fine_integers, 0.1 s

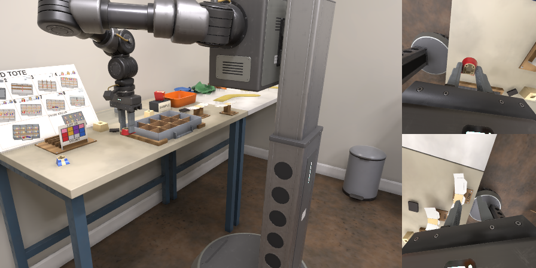R 350 -435 152, 0 0 -100, -88 -47 0, 36. L 383 306 95, 1 0 -100, 100 -1 1, 31. Base. Camera -394 970 425, 54 -77 -33, -82 -57 1
35027,-43499,15196,-26929,16154,-74,3613,38333,30554,9478,22294,22104,84,3149,0,0,0

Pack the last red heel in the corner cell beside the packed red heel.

35025,-43503,15187,-26924,16152,-65,3613,38427,26690,9867,25942,17666,75,2560,-17,0,0
